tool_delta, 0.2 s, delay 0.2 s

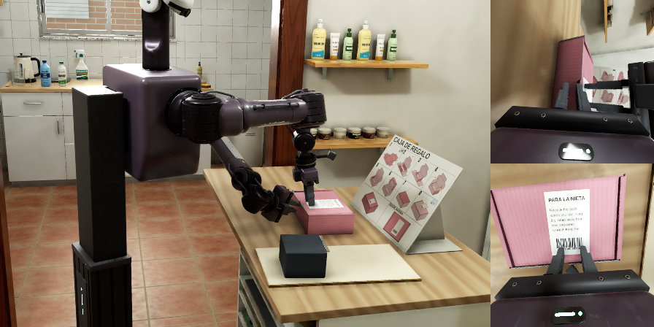R 237 624 1697, 17 98 2, 14 0 -99, 30. L 186 647 1694, 65 34 68, 42 -91 6, 13. Base. Camera 1583, 1 29 96, 100 -4 0

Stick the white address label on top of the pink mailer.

R516548456500500500506 L561511508511503504517 B500500500
